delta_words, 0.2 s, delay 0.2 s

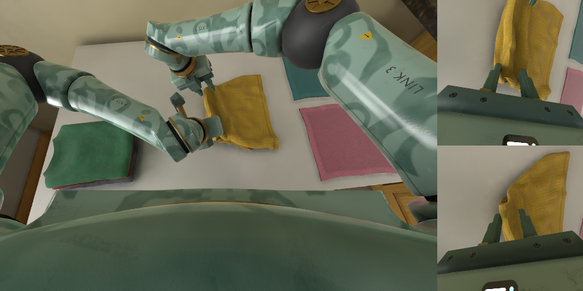R -42 440 372, 35 92 18, 92 -38 13, 34. L -16 444 233, 28 80 53, 92 -39 9, 36. Base. Head 0 69. Camera 1289, 0 93 36, 100 0 0

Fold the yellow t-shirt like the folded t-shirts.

R right 18 up 53 away 4 tipnear 3 ccw 7 tipleft 7 L right 9 up 44 near 14 tipnear 4 cw 22 tipleft 15 B500500500
